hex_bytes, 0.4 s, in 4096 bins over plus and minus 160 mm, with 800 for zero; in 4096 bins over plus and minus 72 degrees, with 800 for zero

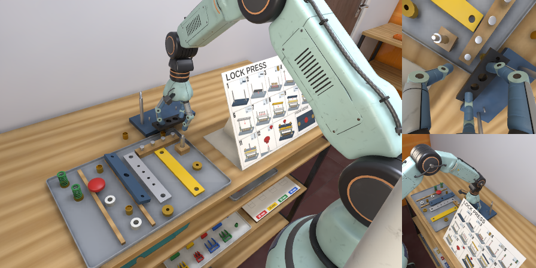R -34 554 724, -2 99 -13, -68 8 72, 71, tips 0 -42 147, 38 22 147, -39 22 147. Base. Camera 612, 6 64 77, 100 -9 0

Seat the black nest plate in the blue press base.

7AA98B7527F57708389BD8008008007E97EF7F280F7FA7F2800800800
